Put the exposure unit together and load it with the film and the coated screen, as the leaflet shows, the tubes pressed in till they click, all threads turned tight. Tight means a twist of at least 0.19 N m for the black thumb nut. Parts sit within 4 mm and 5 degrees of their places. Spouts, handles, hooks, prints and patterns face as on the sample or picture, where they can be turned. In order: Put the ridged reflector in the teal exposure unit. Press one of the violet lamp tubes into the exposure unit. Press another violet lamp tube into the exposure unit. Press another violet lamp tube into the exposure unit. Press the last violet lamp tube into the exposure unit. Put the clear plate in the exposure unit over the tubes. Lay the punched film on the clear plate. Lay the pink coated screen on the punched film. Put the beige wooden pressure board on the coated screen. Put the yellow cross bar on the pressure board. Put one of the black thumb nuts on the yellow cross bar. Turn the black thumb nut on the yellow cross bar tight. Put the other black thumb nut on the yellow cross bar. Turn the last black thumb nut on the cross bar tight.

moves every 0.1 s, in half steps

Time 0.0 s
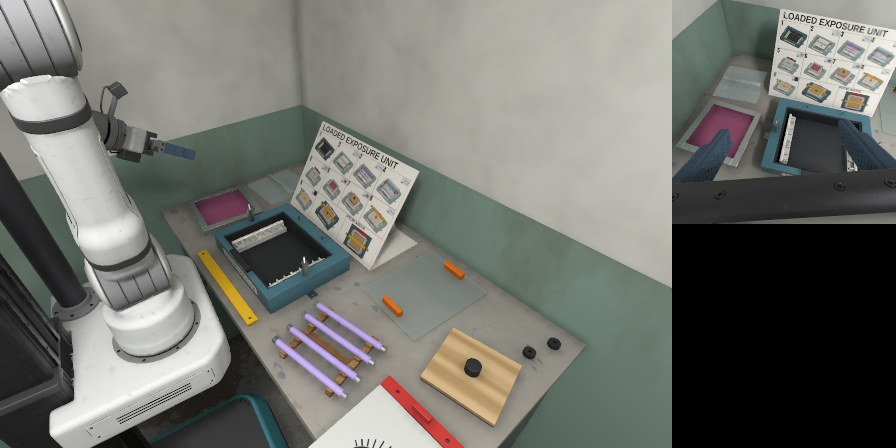C537 R407597445558557558578484439110e421515347

R500500500500500500460
R504506509498498499460
R508516523496496498460
R517530545493492496460
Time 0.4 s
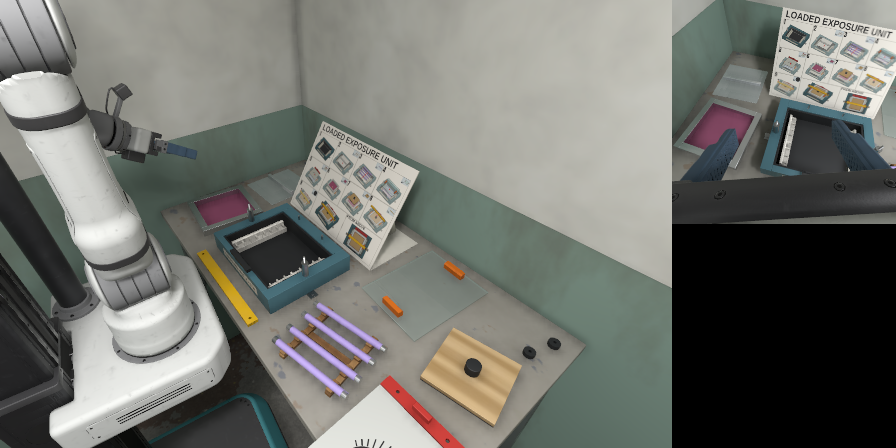C537 R408599448557558559579483441092e419514349

R523544567490488497460
R528556583488484498460
R531560591487482500460
R533562592485478503462
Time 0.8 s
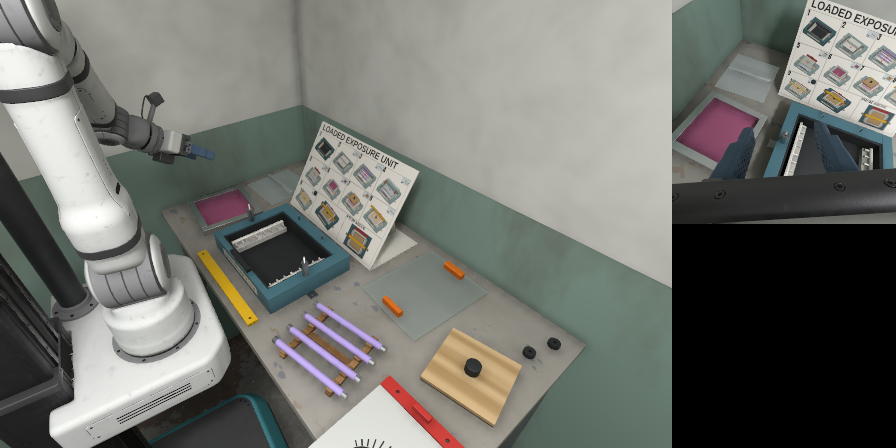C537 R414611466551563559585477452056e408512362

R534562590486476506500
R532562589486476509500
R531562591486474509500
R531562591487472511500
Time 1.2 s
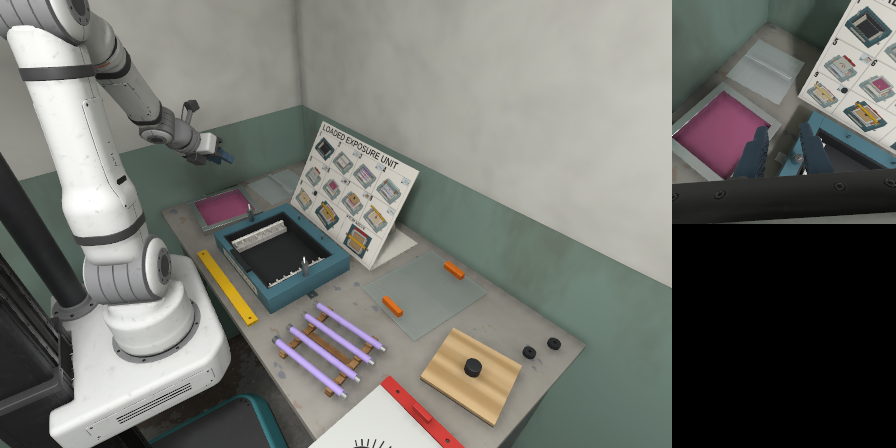C537 R421624484536572559593478470032e405513383

R531560591487470511500
R531560591488468514500
R531560591488468514500
R532560589491466513500
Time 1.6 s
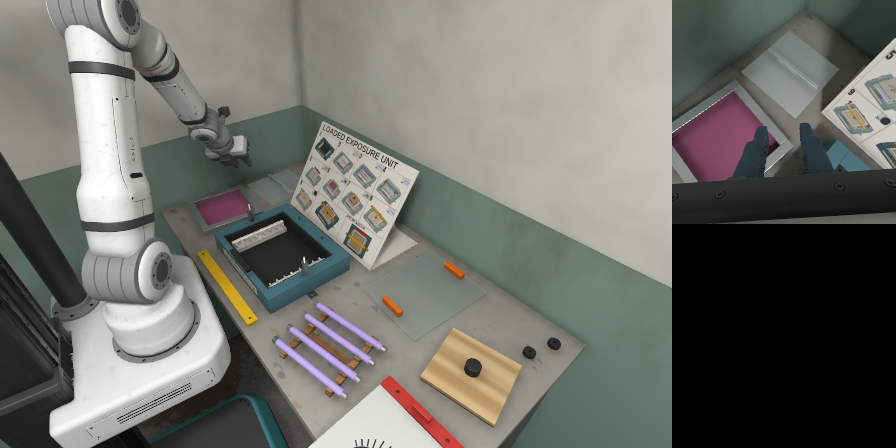C537 R428637503515580558599486493032e411520404

R529556590493464514500
R528554587493464512500
R529552586494464511500
R528552583494462511500
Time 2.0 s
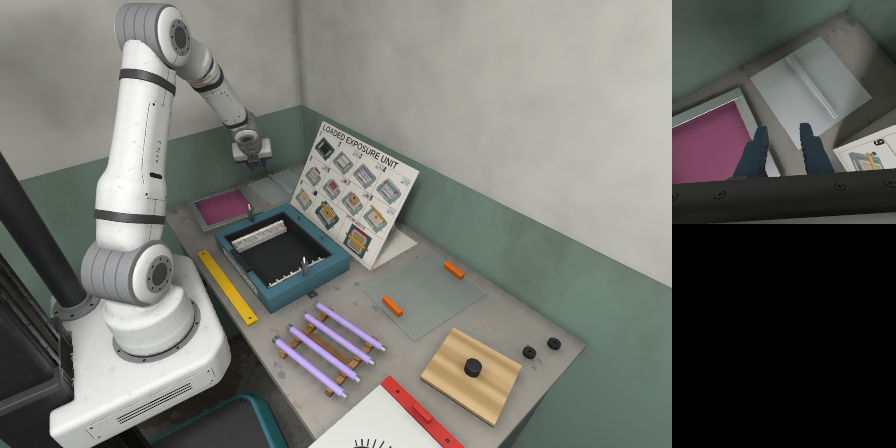C537 R434649521493583555598496519032e421531424

R528552580495462509500
R527552578496462507500
R525550577498462504500
R526548575499462502500
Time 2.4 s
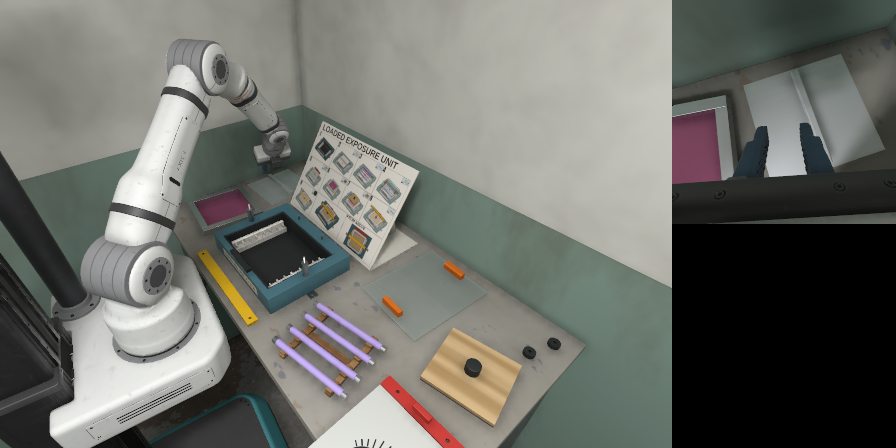C537 R440660537474584548589501546032e431548440

R523546571500462500500
R520538556500470500500
R515528540501478498500
R507514522503488499500
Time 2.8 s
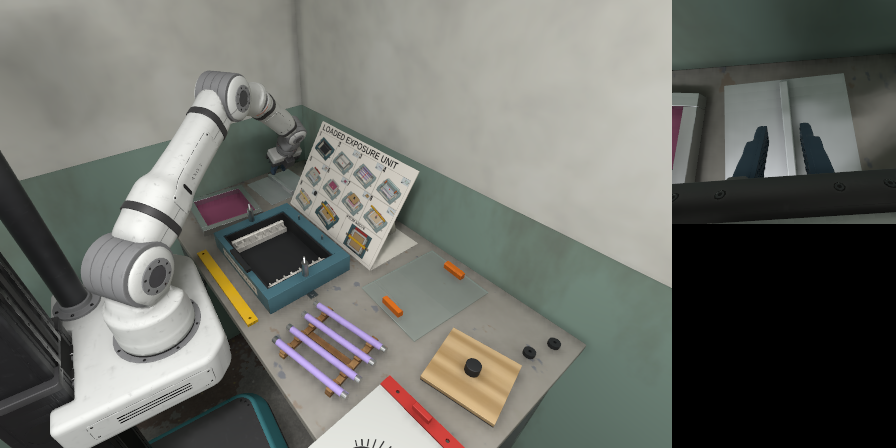C537 R444667548465584541578501563032e437566450

R502504508
hold
R500498500
hold
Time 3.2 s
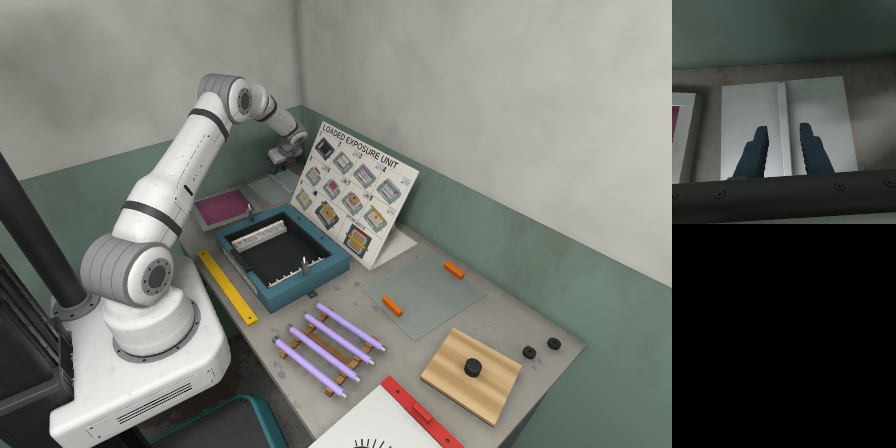C537 R444668548465584542577501563032e438567450

R496506503
R493514505
R489530512
R486544518
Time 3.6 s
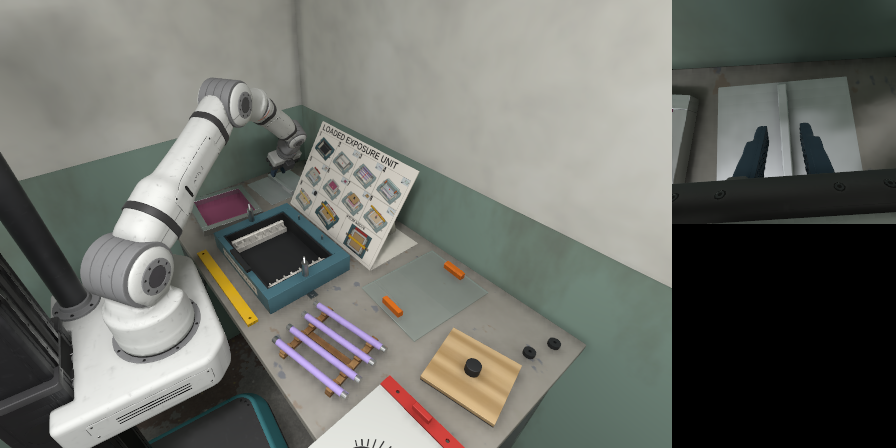C537 R442672550465584542577501563032e437570452

R486546518
R488538514
R491526509
R494520506
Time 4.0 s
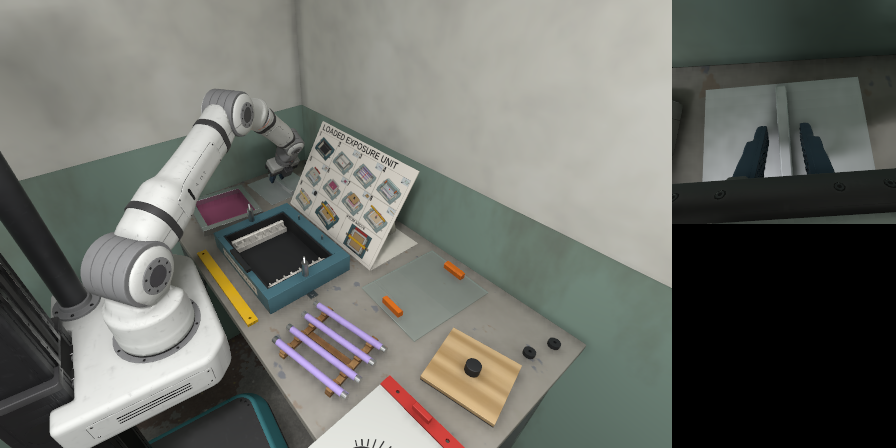C537 R440680553465584542577501563032e436577455

R495512504
hold
hold
R500498500500500500468
hold
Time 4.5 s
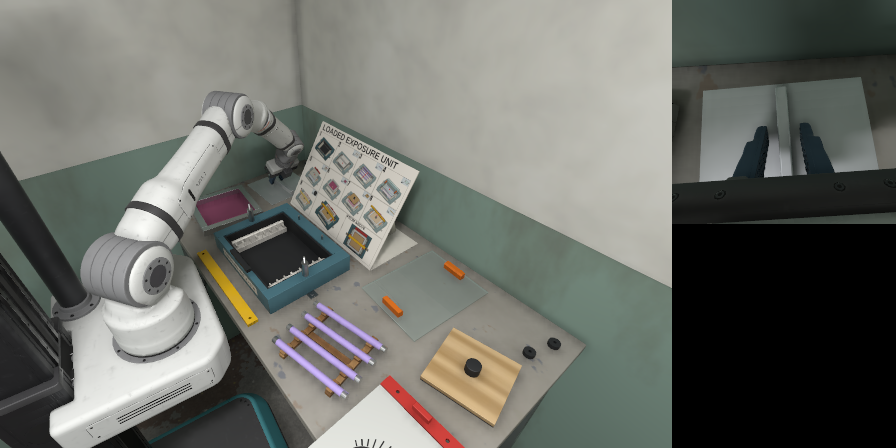C537 R440681553465584542577501563032e436578456

hold
hold
hold
hold
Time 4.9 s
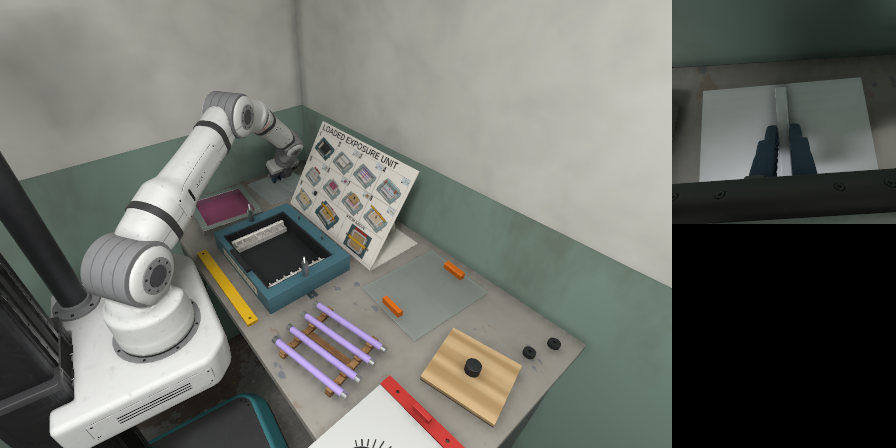C537 R440681553465584542577501563011e436578456

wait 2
R501484498
R499464497
R491434491
R477416479
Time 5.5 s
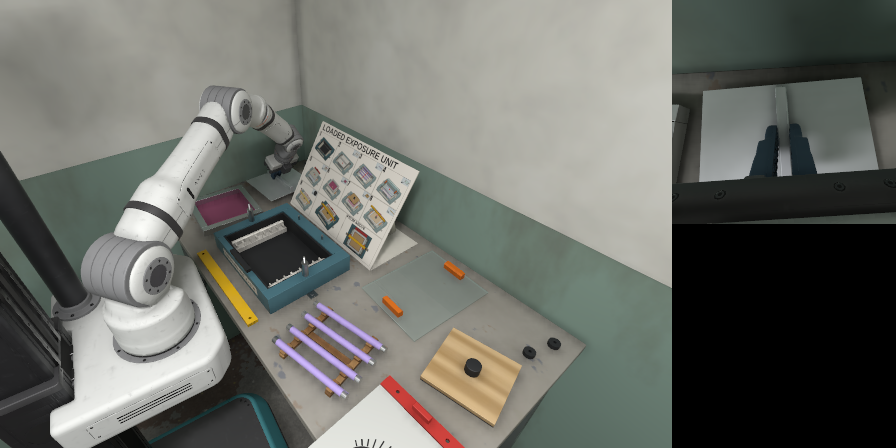C537 R439674552465584542578501563011e435573454

R462410462
R451418447
R451426435
R458434426500502500500
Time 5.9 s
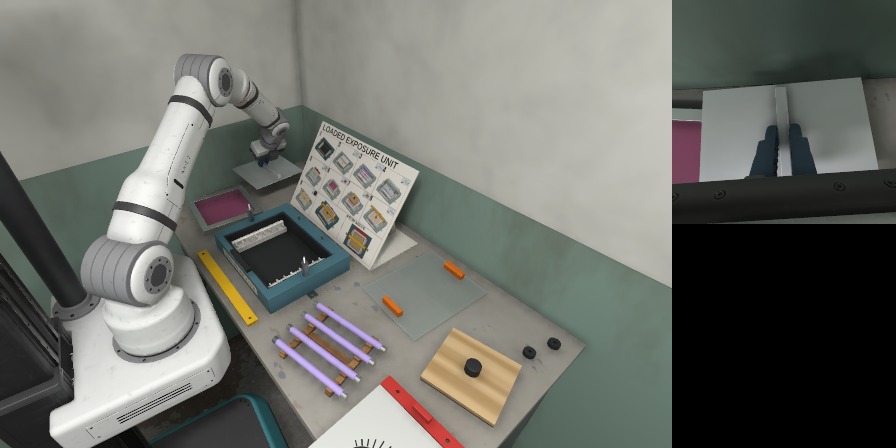C537 R430657543465584542578500563011e429554445

R476444413
R496454401
R517466396
R527476394498500499500
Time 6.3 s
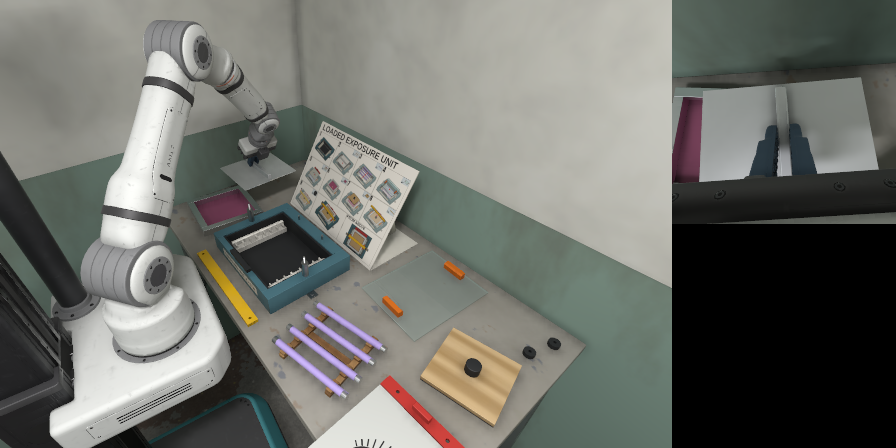C537 R428647523466583543578500562011e427537430

R533486395498502499500
R534492393
R536496394
R537498393
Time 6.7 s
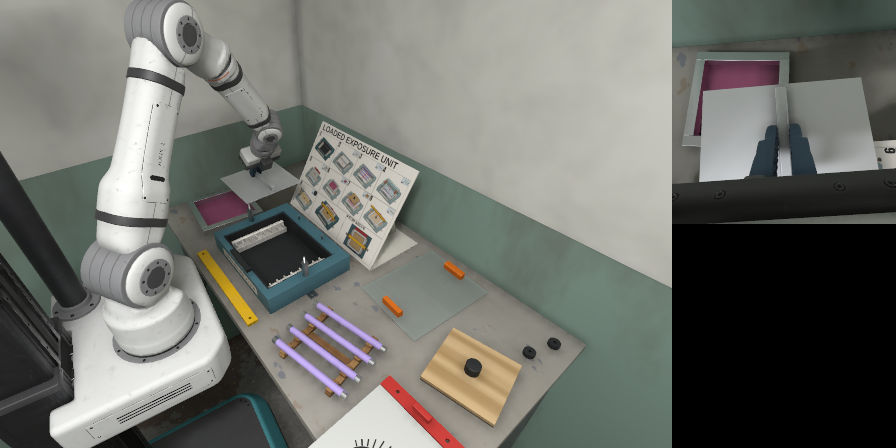C537 R434645501467584543579500561011e428528416

R537502393
R537504393
R536508394
R536510394498502499500
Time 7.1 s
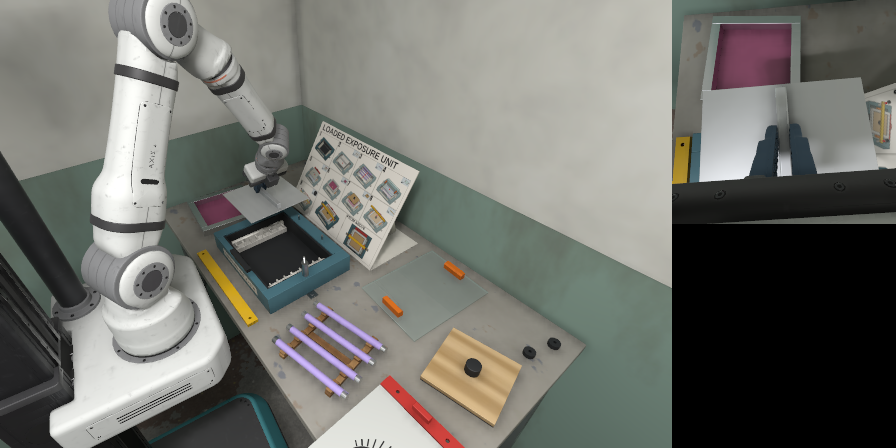C537 R441645478467584543579500561011e431523404

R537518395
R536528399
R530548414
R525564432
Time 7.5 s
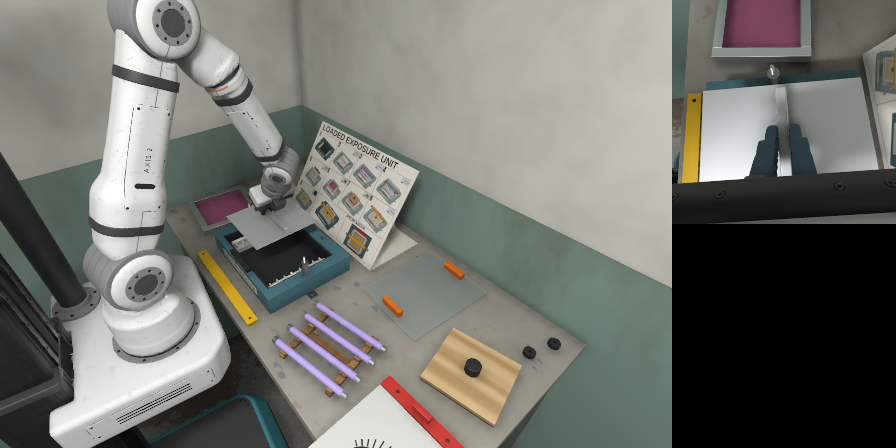C537 R448651458467584544580500560011e435521398

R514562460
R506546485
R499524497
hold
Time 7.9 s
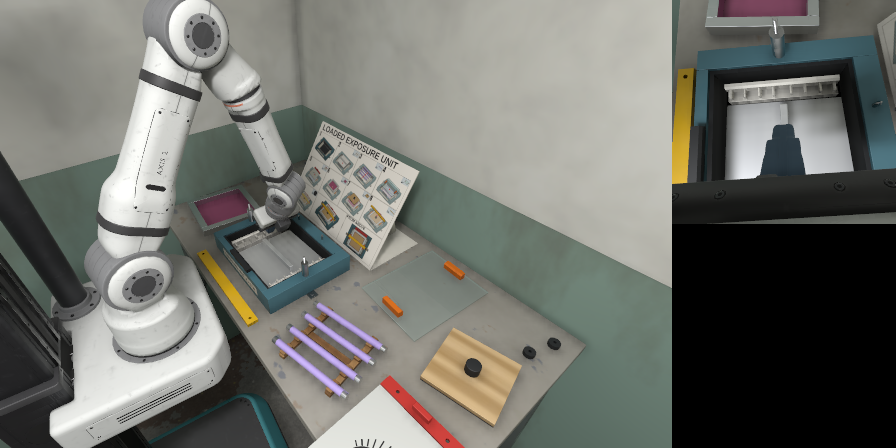C537 R450661453467584543580500560000e443526402

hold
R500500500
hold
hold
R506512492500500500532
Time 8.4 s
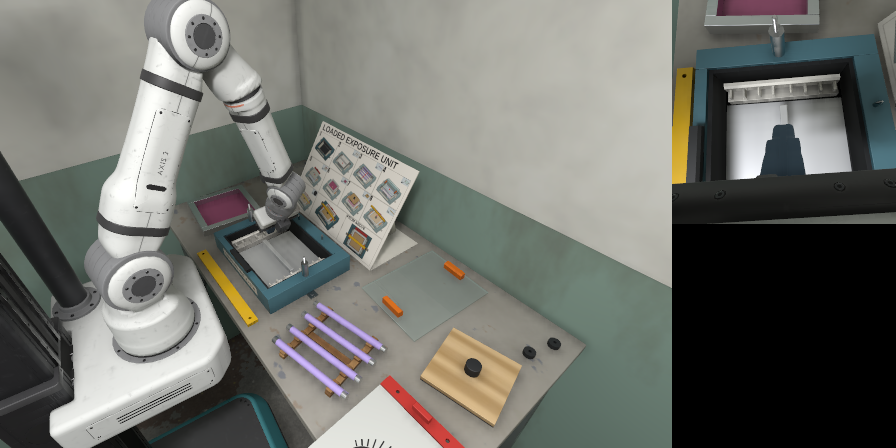C537 R450661453467584543580500560000e443526402

R510526485
R510550485499502502500
R506566492
R498566504
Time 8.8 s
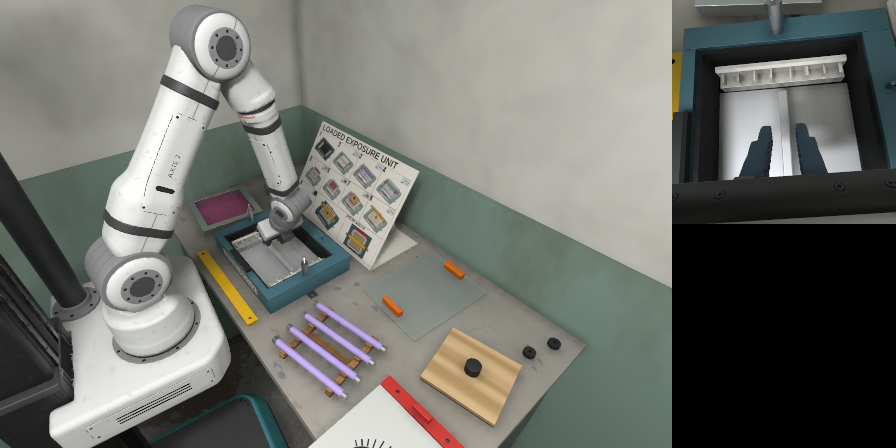C537 R451670450467584543580501560028e451532407

R492552511
R489536512
R492522507
R498510504
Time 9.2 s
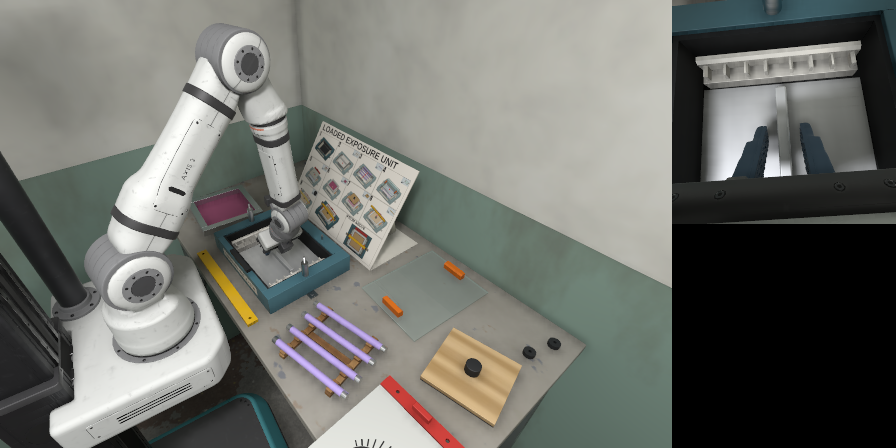C537 R450679452467584543580501560032e455538414

hold
R500500500
R500500500500500500468
hold
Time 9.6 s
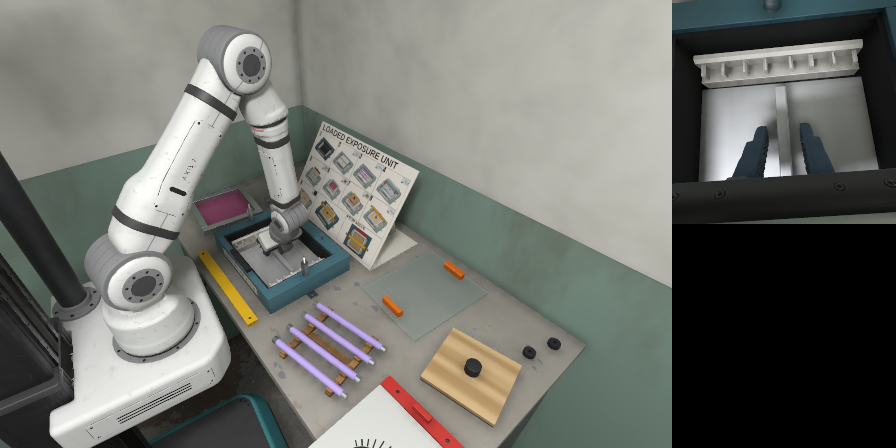C537 R450680452467584543580501560030e456539414

hold
hold
hold
hold
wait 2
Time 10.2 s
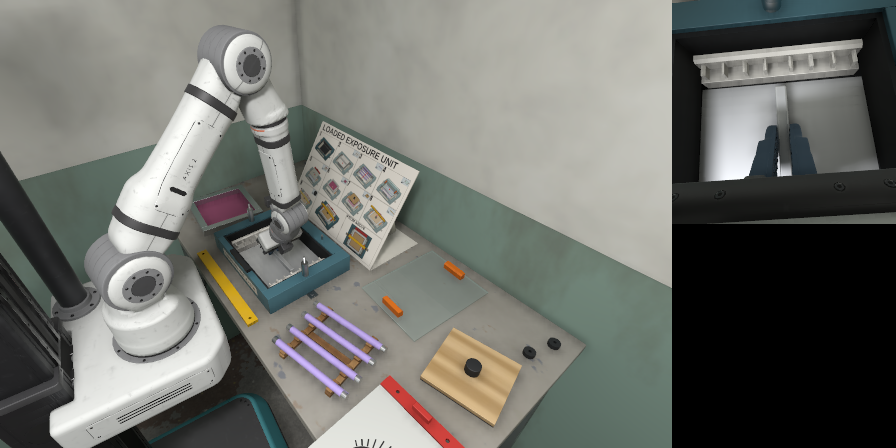C537 R450680453467584543580501560011e456539414

R500492500
R500484500
R498482499
R498486499
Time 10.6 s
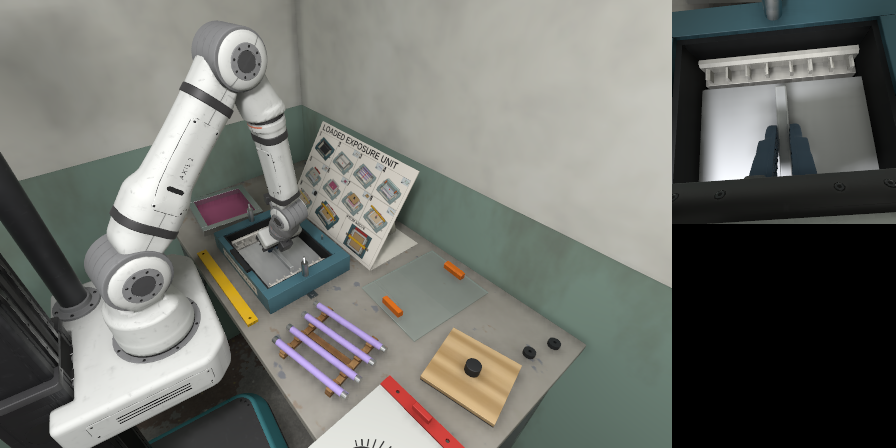C537 R450677453467584543580501560011e454537413

R500490500
hold
hold
hold
R500508500500498500500
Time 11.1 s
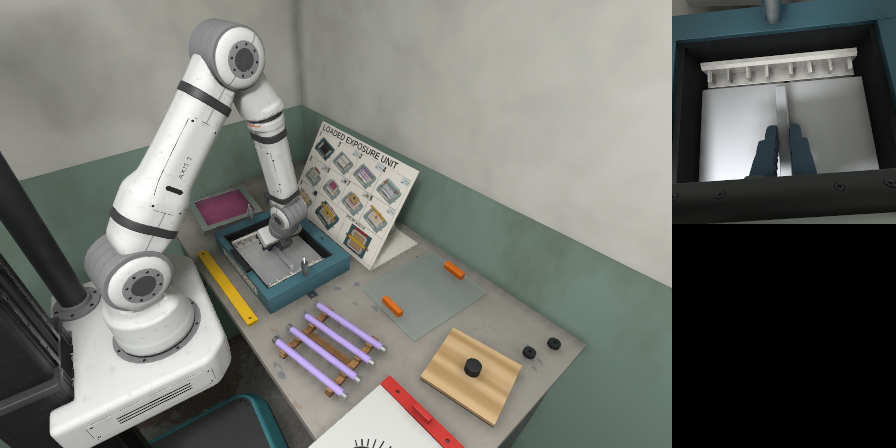C537 R450676453467584543580501560011e453536412

R500514500
R500516500
R501514498
hold
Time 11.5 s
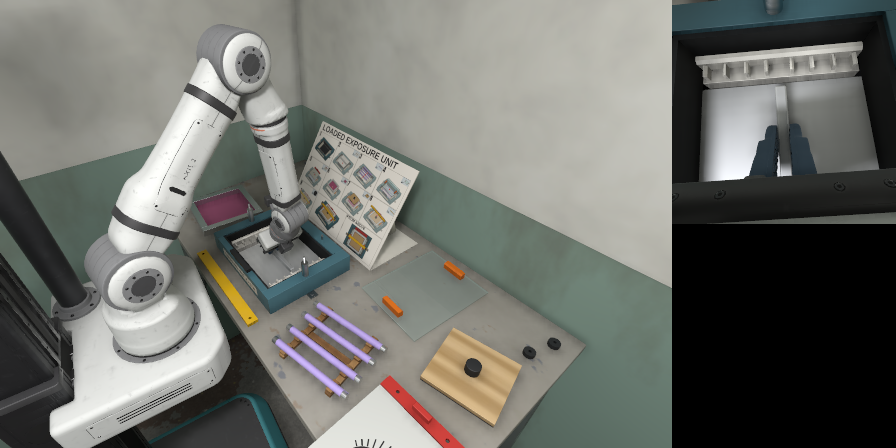C537 R450679453467584543580501561011e456539414

hold
hold
R500502500501500498511
hold
R500502500500500500500
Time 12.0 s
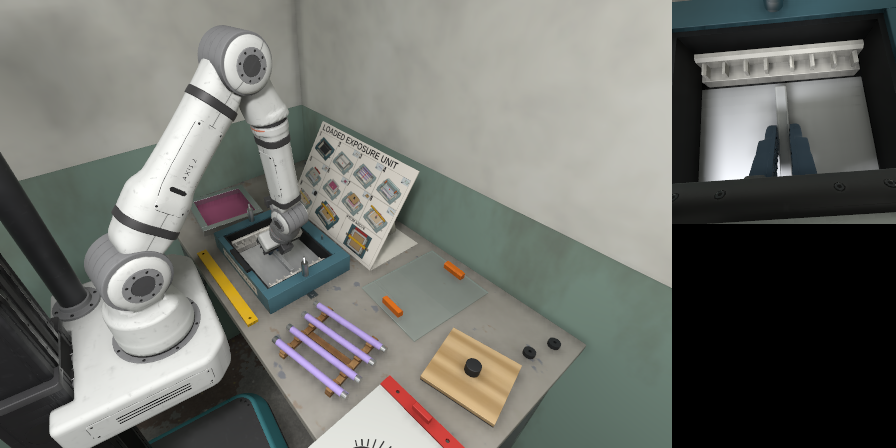C537 R450680452467584543580500561014e456539414

hold
hold
hold
R500482500
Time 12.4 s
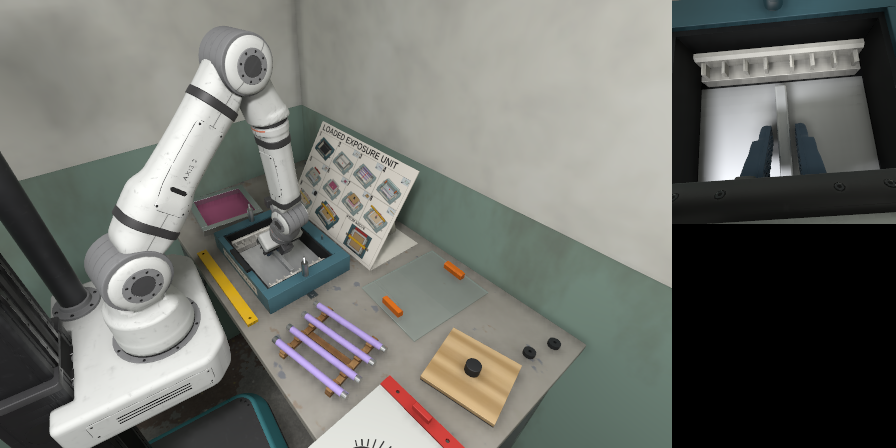C537 R450680452467584543580501561022e456539414

R503466499500502500500
R513452489500512504500
R527448478500524509506
R537452472500532513500
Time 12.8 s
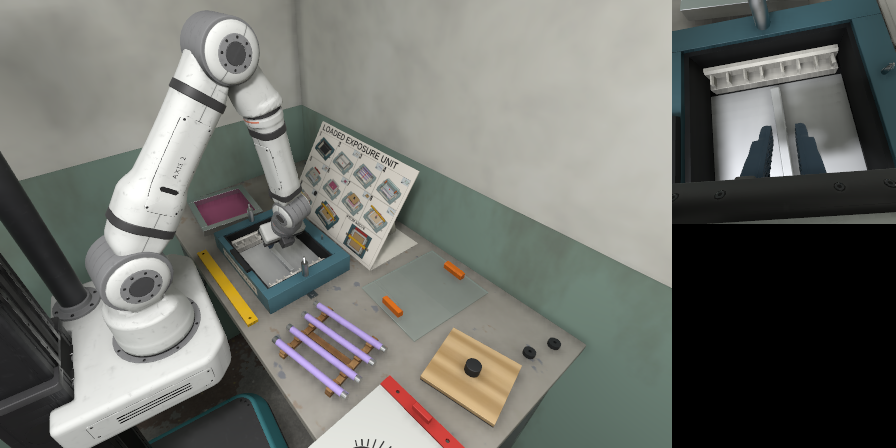C537 R454670450469583547586504551022e453533407

R541462470499534515500
R543468471499534515500
R543470471500534513500
R541472470500536513500
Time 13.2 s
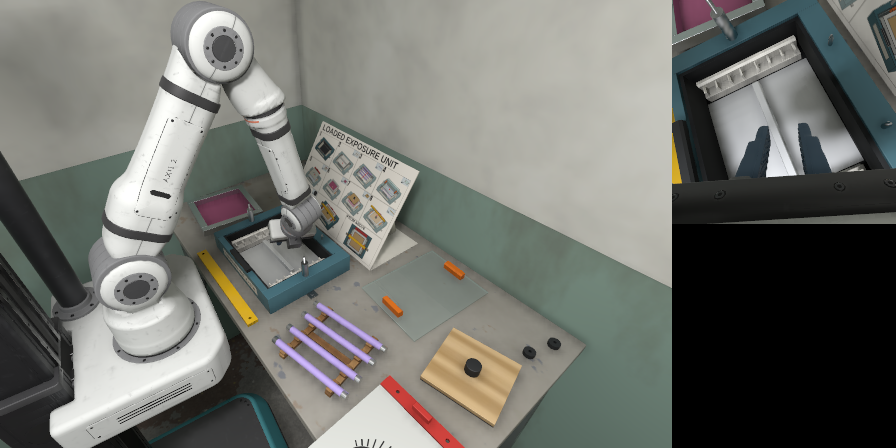C537 R462663443473579554595514528028e453528397

R541474470500536513500
R541476470499536515500
R539476469499534515500
R537480468498534512500
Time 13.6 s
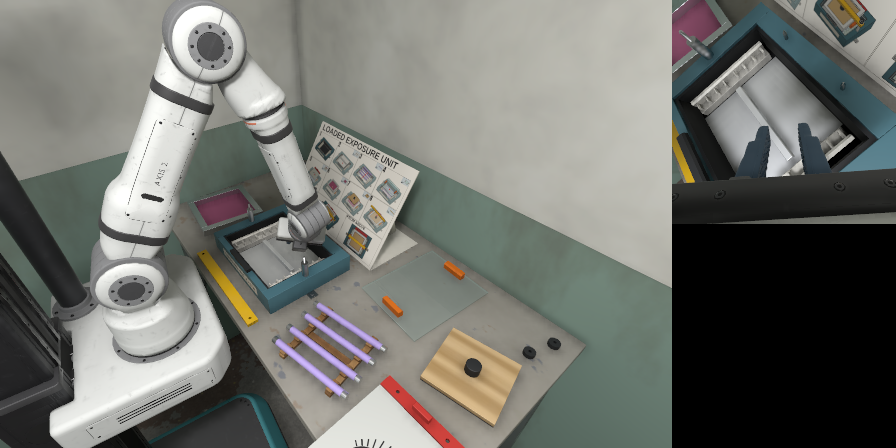C537 R471658437479577560597524502028e453526388

R537482468498536512500
R536486467500536513500
R534488466500534513500
R533490463500534513500
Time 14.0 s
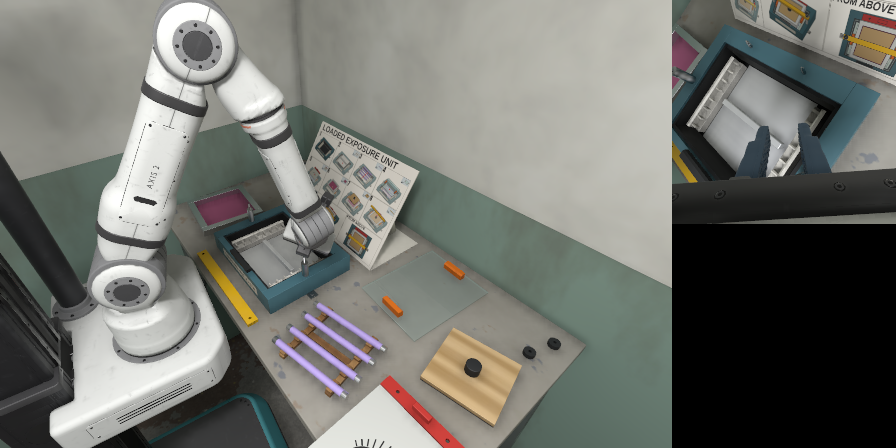C537 R478655429488576564592534478028e452524382

R530492464499534515500
R530496464499536515500
R531498462498536512500
R530498461498536512500
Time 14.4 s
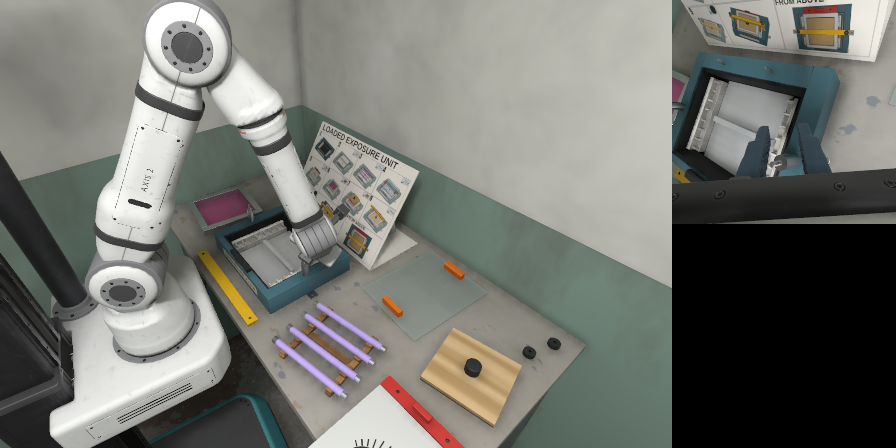C537 R485654421497576565579542455028e452523376

R528498460500534513500
R528502460500534513500
R528504460500536513500
R526504459499536515500
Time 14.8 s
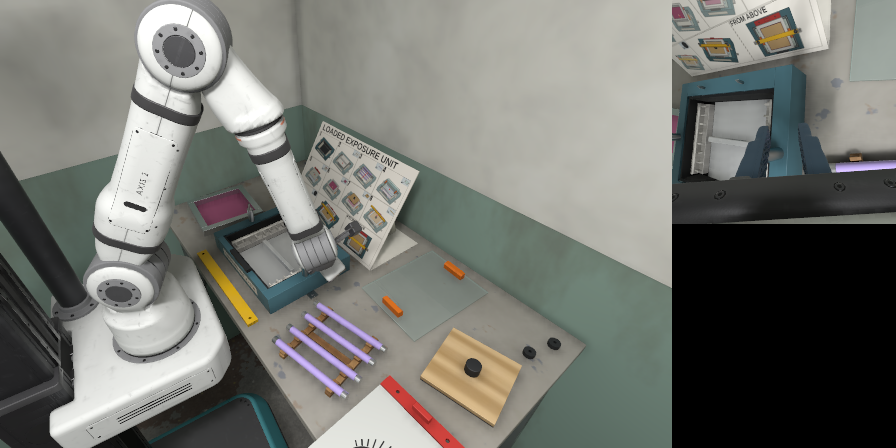C537 R490654413506576565560550437028e453523372

R527506458499534515500
R528508456498534512500
R526508455498536512500
R524508454500536513500
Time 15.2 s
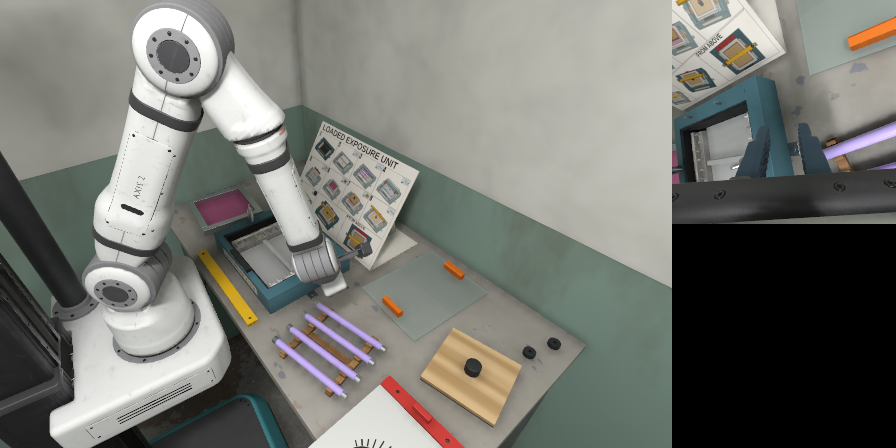C537 R496656404514577562537554424028e454524367

R525508452499536515500
R528510451499534515500
R525510452498534512500
R525510452498536512500
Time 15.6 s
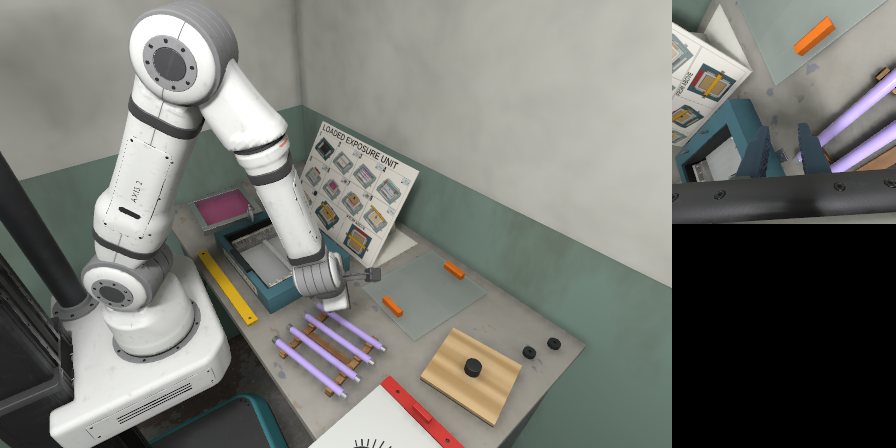C537 R501658394521579557511556418028e455524363

R524510450500536513500
R525510448500536513500
R525512448499534515500
R524512450497534514500
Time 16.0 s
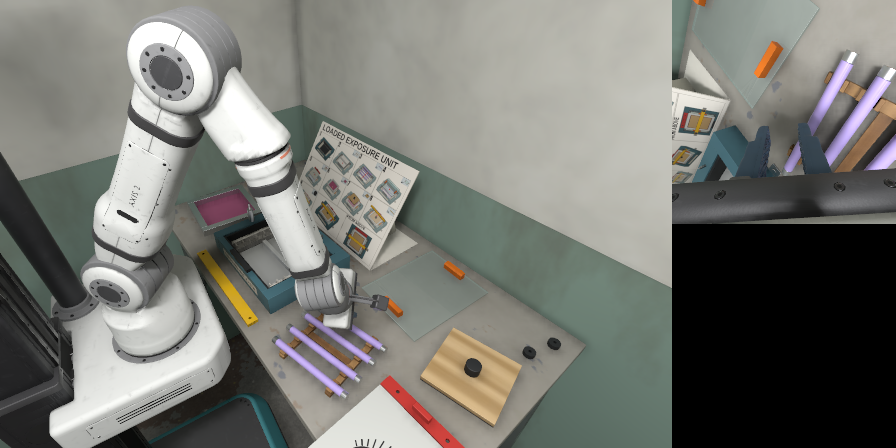C537 R506660383527582551483556419028e457525359

R525512448498536512500
R524514447500536513500
R524514447500534513500
R524512450498532512500
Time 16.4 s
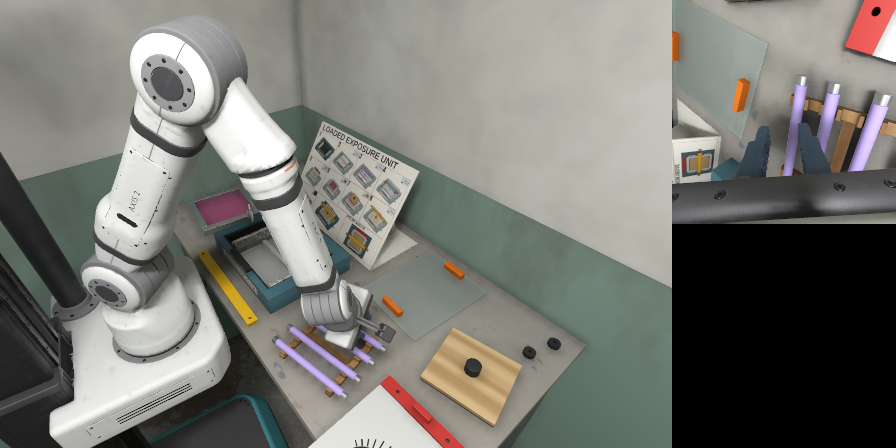C537 R511663372530585543458552426028e459527355

R523512453498530512500
R516510461499524511500
R512506473499518506500
R505502487498510504500
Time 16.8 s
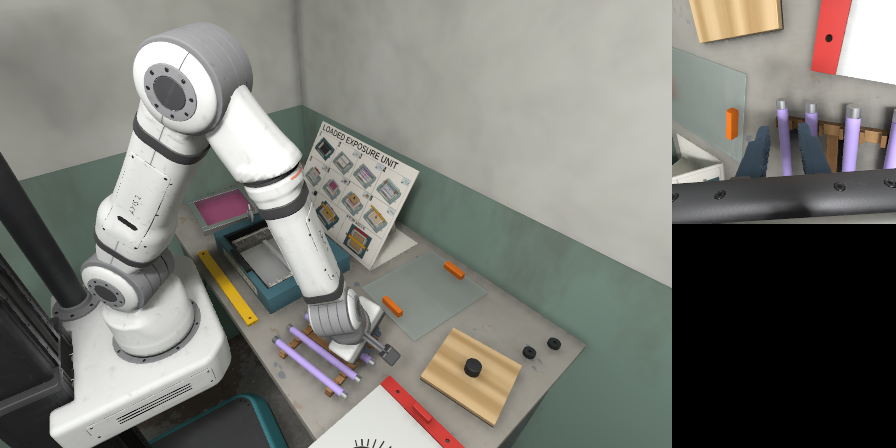C537 R515665364531587537443549434028e460528352

R502500496
R500500500500500500500
hold
hold
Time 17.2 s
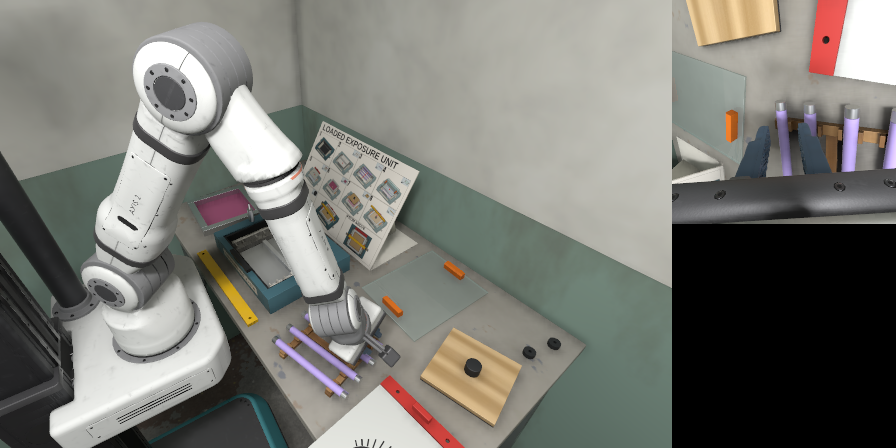C537 R514665364531587537443548434028e460528352

B499500500
B493500500
B482500500
B470500500
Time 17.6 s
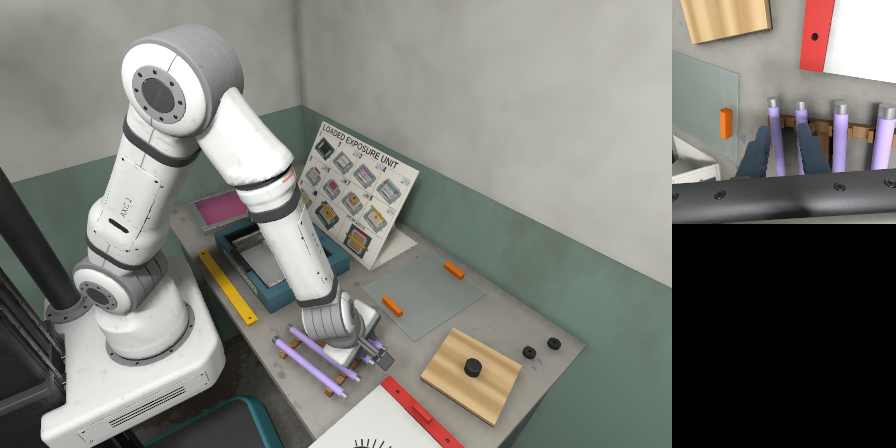C537 R510665362531588537443548434028e457528350

B461500500
B454500499
B451500499
B453500499
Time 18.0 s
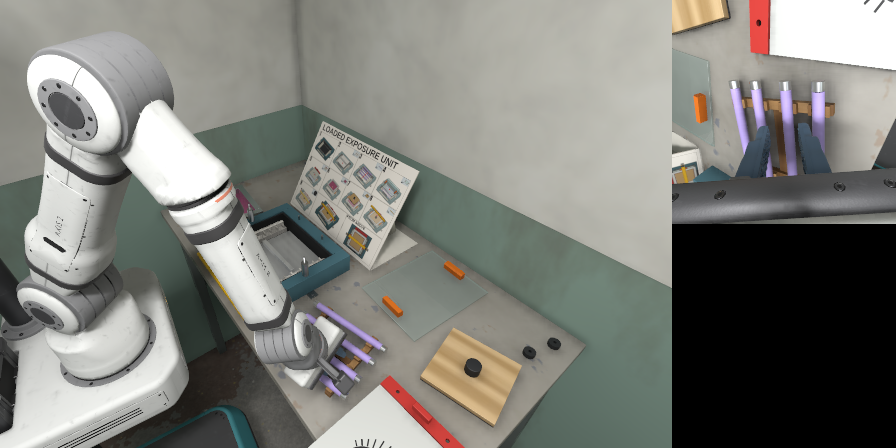C537 R494665352531587537443549434028e442528341

B459500499
B468500499
B480500499
hold
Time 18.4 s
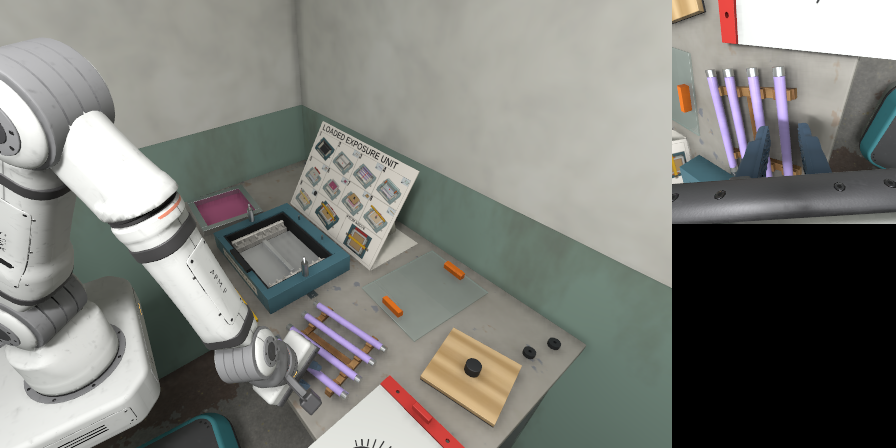C537 R484665346531587537443549434028e430528334

hold
hold
hold
hold
